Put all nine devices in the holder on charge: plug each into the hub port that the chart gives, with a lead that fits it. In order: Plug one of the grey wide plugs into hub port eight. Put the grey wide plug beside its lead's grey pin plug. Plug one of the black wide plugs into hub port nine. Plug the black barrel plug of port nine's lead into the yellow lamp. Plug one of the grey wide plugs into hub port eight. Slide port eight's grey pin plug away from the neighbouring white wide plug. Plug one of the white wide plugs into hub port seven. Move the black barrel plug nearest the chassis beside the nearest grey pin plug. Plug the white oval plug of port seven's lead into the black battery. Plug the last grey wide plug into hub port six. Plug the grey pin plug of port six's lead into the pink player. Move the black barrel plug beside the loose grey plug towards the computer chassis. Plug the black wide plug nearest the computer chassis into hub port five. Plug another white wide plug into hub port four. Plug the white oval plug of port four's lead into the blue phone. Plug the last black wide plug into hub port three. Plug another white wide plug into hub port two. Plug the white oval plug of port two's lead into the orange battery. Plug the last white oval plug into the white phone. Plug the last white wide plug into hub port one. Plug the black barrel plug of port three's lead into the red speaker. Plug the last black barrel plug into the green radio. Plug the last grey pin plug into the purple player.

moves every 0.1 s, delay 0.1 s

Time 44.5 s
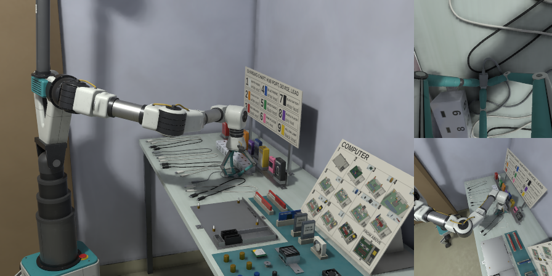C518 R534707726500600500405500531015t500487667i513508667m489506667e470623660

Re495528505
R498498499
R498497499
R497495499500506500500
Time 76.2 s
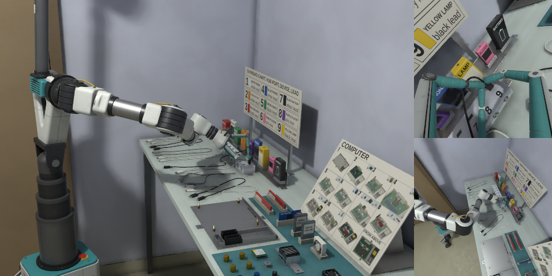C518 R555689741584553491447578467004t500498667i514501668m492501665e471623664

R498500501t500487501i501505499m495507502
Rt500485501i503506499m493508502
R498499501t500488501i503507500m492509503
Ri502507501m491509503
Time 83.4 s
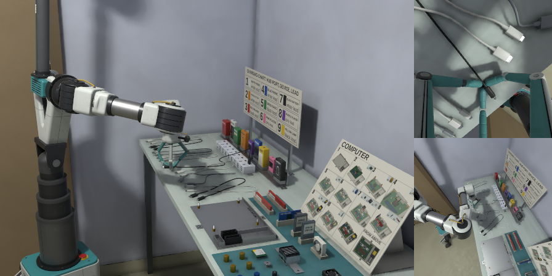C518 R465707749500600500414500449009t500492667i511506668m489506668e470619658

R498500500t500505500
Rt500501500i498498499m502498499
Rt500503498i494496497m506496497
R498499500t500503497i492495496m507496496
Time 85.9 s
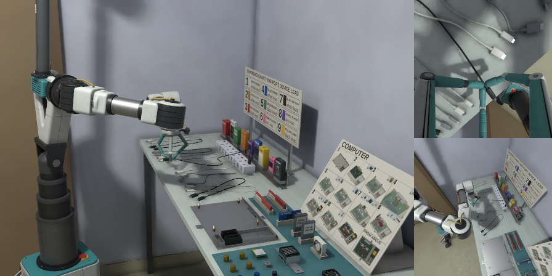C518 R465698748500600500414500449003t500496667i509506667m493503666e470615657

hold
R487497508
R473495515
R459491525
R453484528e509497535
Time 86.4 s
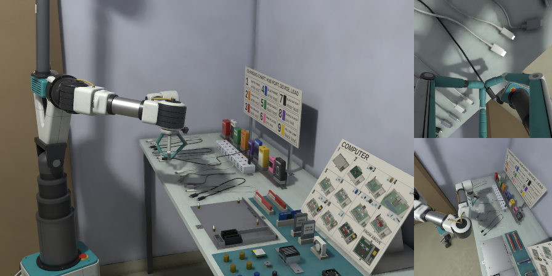C518 R462697750500600500414500449003t500496667i509506667m493503666e470616659

R461469521
R476454509
R497445493501500497500
R514443481502499494500
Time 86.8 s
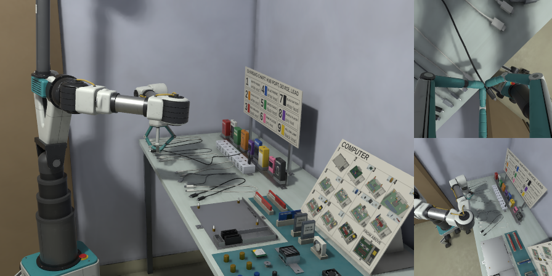C518 R450689757500600500414501449003t500496667i509506667m493503666e473613669

R527446473503498490500
R533449470503497488500
R536453468503497487500
R537457468503497486500e482486454
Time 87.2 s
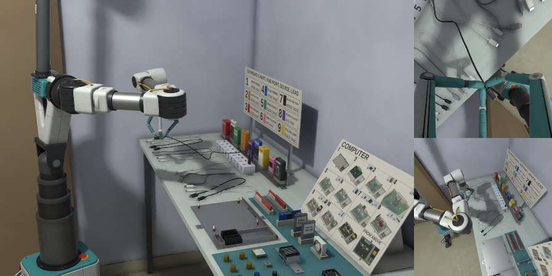C518 R457672750509599504415510448003t500496667i509506667m493503666e471605659

R529468475503498489500
R518479483502499492500
R510488491
R507492495500499496500e496507492
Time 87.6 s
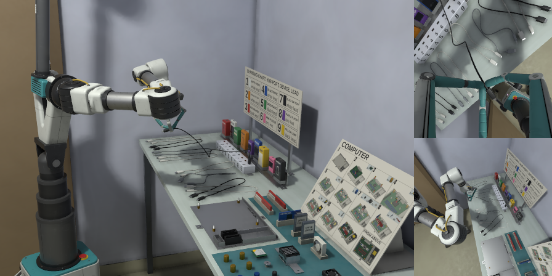C518 R468660742522597508419522446003t500496667i509506667m493503666e466602647

R505493496e498517495
R505493495500499497500e499527496
R505493497500499497500e501537502
R506492499500498496500e502549509
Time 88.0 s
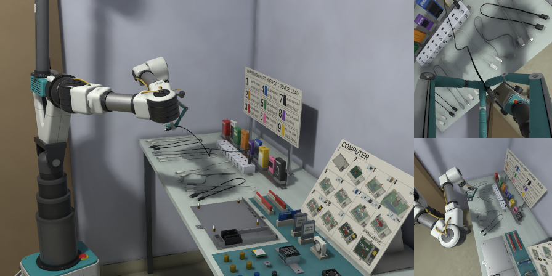C518 R471658740525597508420525446003t500496667i509506667m493503666e465605645

R506492498500499497500e501561515
R506495493500501498500e497562513
R504497492t500503498i495496497e496546507
Rt500504498i494496497m504499498e496525501
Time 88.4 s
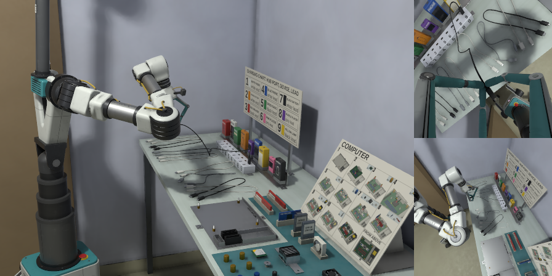C518 R473656739528596509422528444003t500496667i509506667m493503666e466622650

Rt500503498i495496497m503499498
Rt500503499i495497498m502500499
hold
R499499500
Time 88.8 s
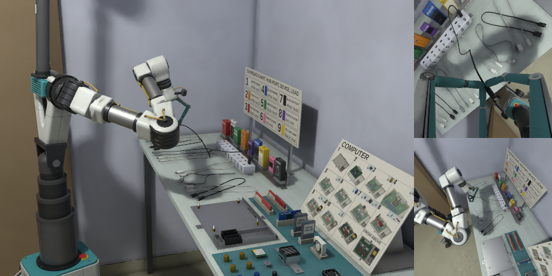C518 R474656738528596509421528445002t500496667i509506667m493503666e465629651

Rm503499499
hold
hold
hold
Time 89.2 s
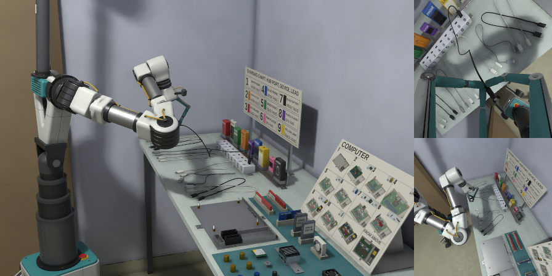C518 R474656738528596509421528445003t500496667i509506668m493503666e465629651

hold
hold
R509495493e495487482
R522492485e490473466
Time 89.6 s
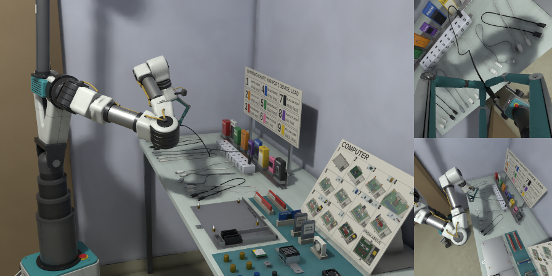C518 R474656737528596509421528445003t500496667i509506668m493503667e465629651

R536489476e485466456
R545487470501500499500
R552487468502499495500
R555487468503498489500
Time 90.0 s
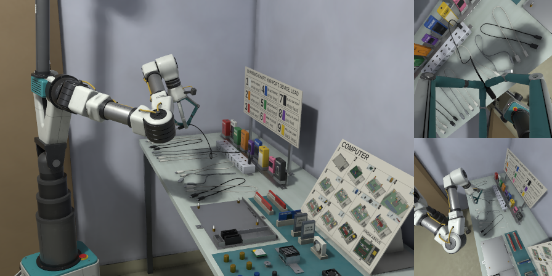C518 R486653730528595509421528445003t500496667i509506668m493503667e462620641

R557487471504497484500
R558488475505497481500
R560490482505497479500t500504498i494496497
R561493489505497477500i494495497m504498498
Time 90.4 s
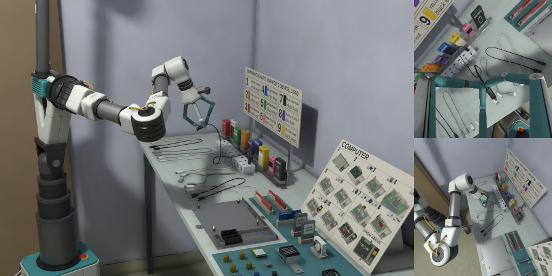C518 R506649721543589514428543445002t500496667i509506668m493503667e454615629

R561496496505496476500t500504497i493495496
R560499502505496475500
R558502509505496475500
R556504515505497475500m504498498
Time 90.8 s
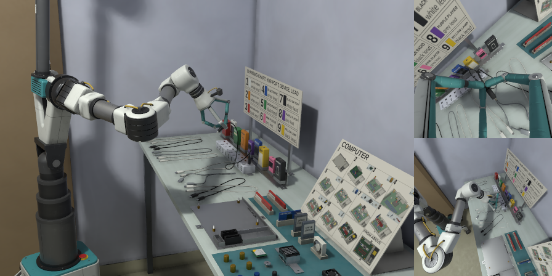C518 R528647720563575520444562445002t500496667i509506667m493503666e449613623

R554508521504497475500
R553511525504497476500
R552515530504497476500
R551519534505498476500
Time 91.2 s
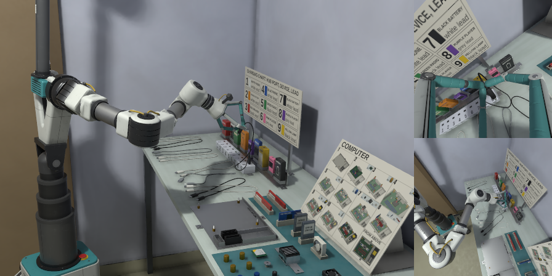C518 R548649726580555525464577447002t500497667i509506668m494503666e451619625

R547523539504498477500
R543527543504498479500
R536528543503499483500
R530527540503499488500
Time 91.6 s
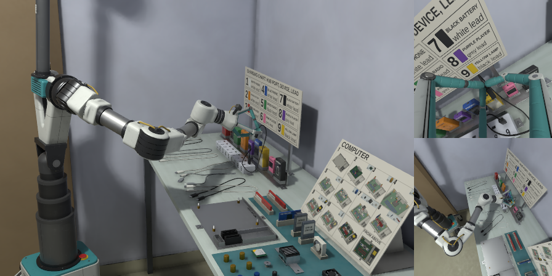C518 R565655738590533529485585450002t500497667i509506668m494503666e456634636

R522522532502500492500
R516515524501500496500t500504498i494496497
R509508515t500503499i495496498m502499499
hold
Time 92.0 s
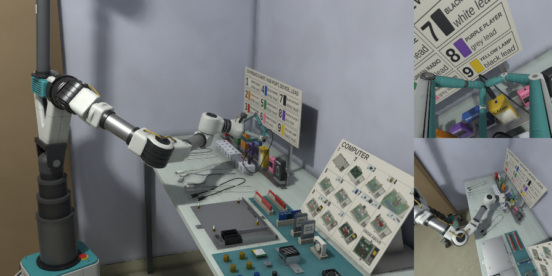C518 R573662749592525530492587451002t500497667i509506668m494503666e458646649

hold
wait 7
R499497500
hold
hold
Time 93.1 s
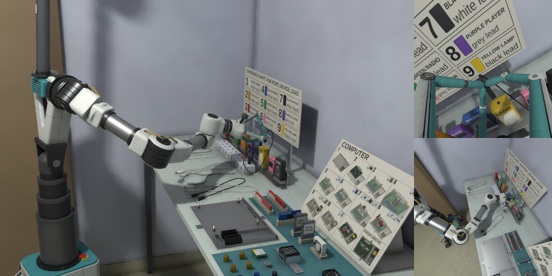C518 R574662750592525530492587451002t500496667i509506668m493503667e459647652

R498499499
R497500498
R496502498
R496503498
